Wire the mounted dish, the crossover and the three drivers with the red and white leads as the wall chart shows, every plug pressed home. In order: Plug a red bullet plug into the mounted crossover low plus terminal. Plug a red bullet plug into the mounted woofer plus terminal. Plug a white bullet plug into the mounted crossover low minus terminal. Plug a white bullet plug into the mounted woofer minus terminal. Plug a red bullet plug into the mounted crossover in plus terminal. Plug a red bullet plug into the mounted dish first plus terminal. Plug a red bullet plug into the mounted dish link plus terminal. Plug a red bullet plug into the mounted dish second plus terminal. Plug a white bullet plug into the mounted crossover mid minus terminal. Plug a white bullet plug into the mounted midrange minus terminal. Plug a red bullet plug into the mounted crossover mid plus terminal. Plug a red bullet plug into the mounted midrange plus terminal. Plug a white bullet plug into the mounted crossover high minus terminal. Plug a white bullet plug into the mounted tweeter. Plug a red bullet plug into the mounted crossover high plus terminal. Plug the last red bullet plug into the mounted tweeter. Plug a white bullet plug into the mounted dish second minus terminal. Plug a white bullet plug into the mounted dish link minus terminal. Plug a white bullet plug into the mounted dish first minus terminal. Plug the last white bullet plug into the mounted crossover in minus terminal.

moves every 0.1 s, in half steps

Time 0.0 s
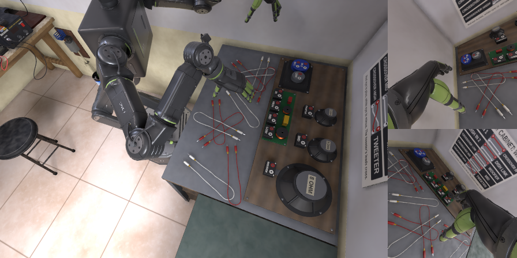C563 R522643354499600500600501499096t515488623i521606624m504606625r487607622l472604602e454630303 L560633444500600500400500502096t515512623i521394624m504394625r487393622l472396602e498635489

R497498501 L497498501
Lm500502500
Li498500500m500519499r500511501l500502501
Li496500500m500544485r500542494l502524507
Li495500500m502554462r502563467l506554496
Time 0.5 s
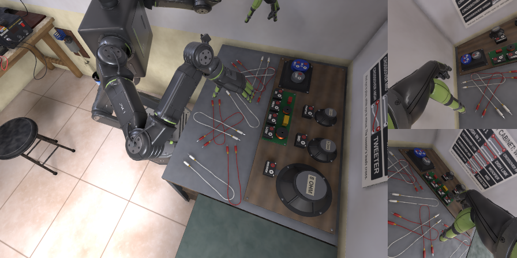C563 R522643354499600500600501499096t515488623i521606624m504606625r487607622l472604602e454630303 L560633444499600500400499502085t515512623i518395624m504429617r487424620l473412608e498635489

R499496504 L499498504m502540457r503550448l507560468
Li498500500m502516470l505537455
Ll501510466
Lm500501494l500500486
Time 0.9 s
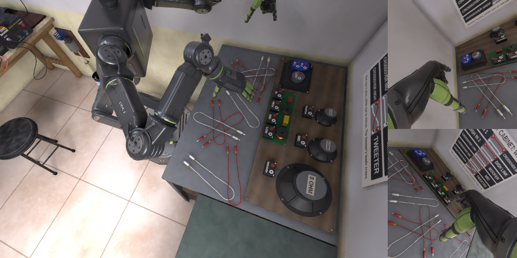C563 R522643354499600500600501498096t515488623i521606624m504606625r487607622l472604602e454630303 L560633444500600500400500502072t515512623i515395624m506456578r490461571l478462564e498635489

Lm500501496r500499495l500499494
R497498501m500498500 Lm500500497
Ri498500500m500481499r500489501l500498501 Lr500500498
Ri496500500m500456485r500458494l502476507 Lr500500499
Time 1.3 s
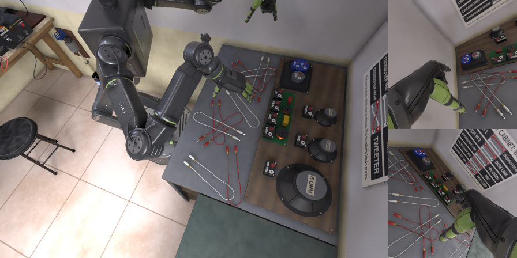C563 R522643354499600500600501499096t515488623i520606624m504593625r487599622l472602604e454630303 L560633444499600500400499502072t515512623i515394624m506456575r490460567l479461560e498635489

Ri495500500m502445462r502437467l506446496
Rm502460457r503451448l507440468
Ri498500500m502484470l505463455
Rm501496488l501490466
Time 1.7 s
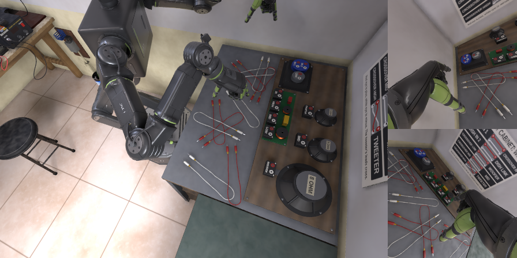C563 R522643354499600500600501498072t515488623i516605624m506544580r490540572l479538570e454630303 L560633444499600500400499502072t515512623i515394624m506456575r490460566l479461560e498635489

Rm500499494l500500486
Rt500501500i500499500m500500495r500500495l500501494 Lt500499500i500501500
R491498490497504501500t500512501i500489501 L501494498496496505500t500488501i500511501
R479498472494508504500t500515501i500487501 L509488493488490514500t500488501i500513501e508468490
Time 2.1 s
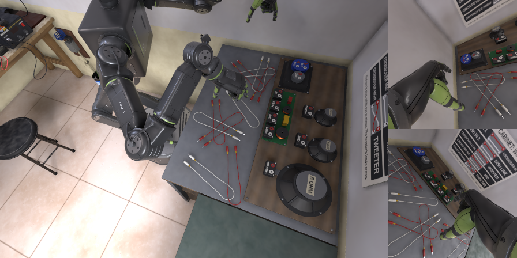C563 R521643352498600499600502497061t515495624i515598625m506544574r490540567l479539560e453629302 L560633444497600497400497500061t515505624i515402625m506456575r490460566l479461560e498635489

R463500446491514507500t500513499i500485495 L524482484477478521500t500487499i500515495e511446489
R451500424488522508500t500511493i500486487 L539478479465466523500t500489493i500514487e511434489
R443500412487526510500t500513484i500487483 L543478479456458519500t500487485i500513483e508440497
R441502411488526513500t501510485i501490489 L541480484454452512500t501489485i501510489e502460505
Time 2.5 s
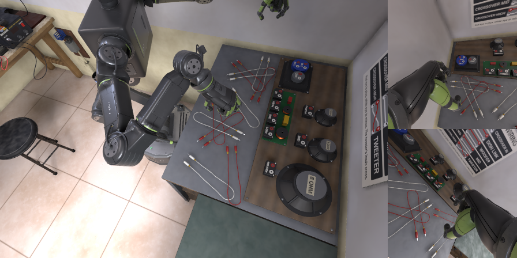C563 R510644335491599491598507480033t516513613i516578610m506544574r490540566l479539560e441624297 L568628438486594469405478478034t516488614i516422610m506456575r490460566l479461560e500622487

R442500410488528513500t501510489i501490495 L531480487453450505500t501489489i501510495e501476520
R442500410490528513500t501511496i501491499 L519480484452450500500t501488495i501510499e497502523
R453498425492524510500t501512499i501495500 L503476482453452494500i501505500e497530518
R467500448495516507500i501495500 L489476478452452491500t501492500i501505500e494546519
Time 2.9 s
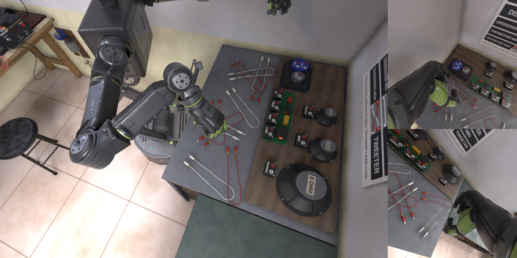C563 R500644317481597488592513462015t517526607i517569608m506544574r490540566l479539560e424615294 L572624432504577437417467455016t517475606i517431608m506456575r490460566l479461560e500622491

R482500471497510503500t499497499i500498499l500500499 L477472476452452489500t500502500i501502499m500500499l500500499e491542529
R503496510500498500500t500502497i501491496m500500498r500500498l500500498 L502500505500498500500t500497498i501508496m500500497r500499498l500500498
Rt501510495i503485493m500500497r500500497l501500497 Lt501489495i502515493m500500497r500500497l501500497
R504496510t502515495i503485493m500500497r500500497 Lt501485494i502516493m500500497r500500497
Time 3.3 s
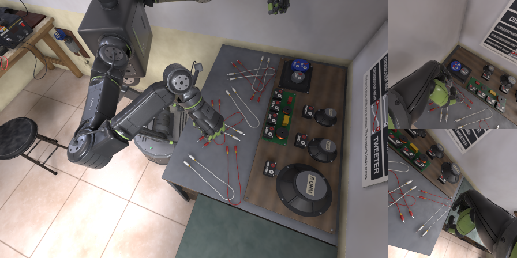C563 R499644317481597488592513462002t517533603i520556603m506544572r490540564l479539557e423614294 L572623432505577436418467454002t517468603i519444603m506456571r490460564l479461557e500624491

Rt502513496i502490496m500500497r500500497l501501497 Lt502487496i502510497m500500497r500500497l501499497
Rt501509497i500497500m500500497r500500497 Lt501491498i500503500m500500497r500500497
Rt499490505i497513507m500499503r500500502l500500502 Lt499510505i497486507m500501504r500500502l500500503
Rm500500502r500500502l500499503 Lm500500505r500501503 B500494494
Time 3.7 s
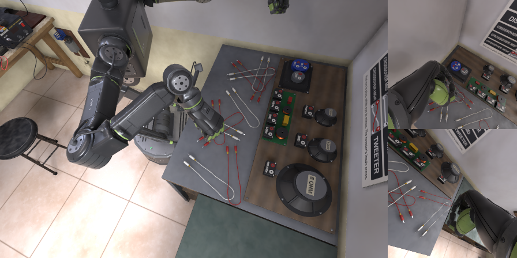C563 R499644317481597488591513462000t518535604i519558605m506543571r490540563l479539557e423614294 L572623432505577436418467454001t518465604i519441606m506457572r490460563l479461557e500624491

Ri498511504m500500502r500500502 Lr500500502 B500484483
Rm500500502r500500502l500500502 Lr500500502 B500472469
Rm500500502 B499461458
Rm500500502 B498452450
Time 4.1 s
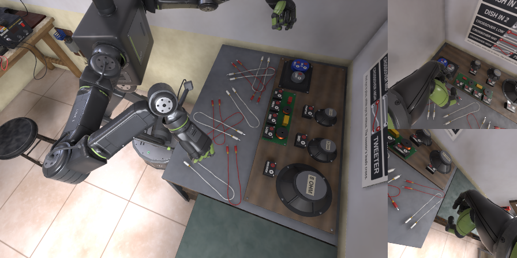C563 R487644296479597489587513453011t517529606i518565608m506543573r490540565l479539559e411614282 L571624403499577436413467463011t517471606i517435608m506456574r490460566l479461559e504624473

L496496494500500500500 B498447445
B498447443
B498448444
B498453450
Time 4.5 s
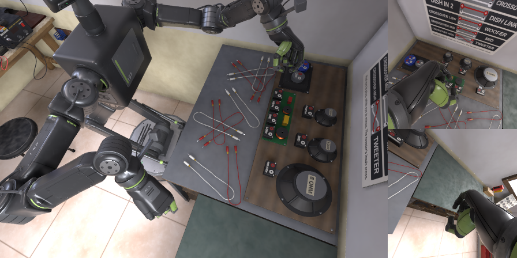C563 R462645261478597494578514439011t517529606i518566608m506543574r490540566l479539559e385614262 L562623353488577437408467477011t517471606i517435608m506456574r490460566l479461559e509624434

B499461458
B499472469
B500483481
hold
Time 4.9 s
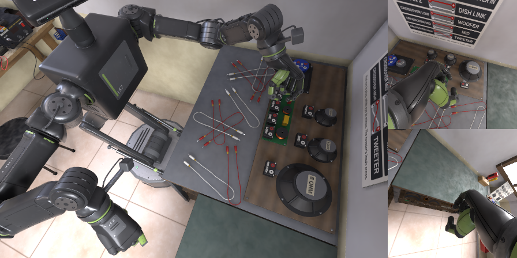C563 R447644247478597495573513433011t517529606i518566608m506543574r490540566l479539559e369615252 L555623330483577438407467485011t517472606i517435608m506456574r490460566l479461559e508624412

hold
hold
hold
hold
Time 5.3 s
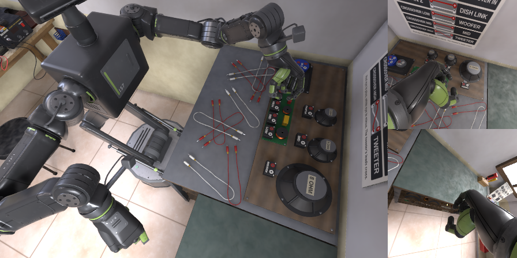C563 R448644248478597495573513433011t517529606i518566608m506543574r490540566l479539559e369614252 L556623331483576438407467485011t517472606i517435608m506456574r490460566l479461559e508624412

hold
hold
hold
L500498506
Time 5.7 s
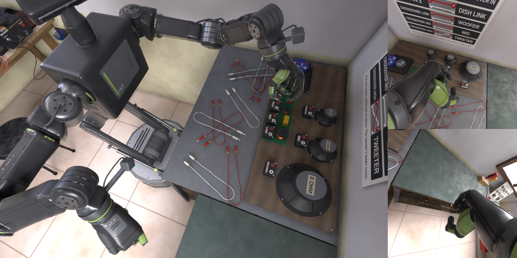C563 R448644247478597495573513433011t517529606i518566608m506543574r490540566l479539559e368614252 L555623331483577438407467485011t517472606i517435608m506456574r490460566l479461559e508624411

hold
hold
R504502506503500499500
R515508517509498495500 L499498502
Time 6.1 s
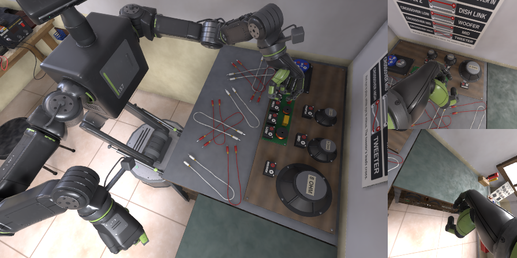C563 R449645248478598497573514433011t517529606i518566608m506543574r490540566l479539559e369614252 L555623331483577438407467485011t517472606i517435608m506456574r490460566l479461559e508624412

R528514531515498489500
R540520544522498483500
R552526558530496480500
R561528574539496477500
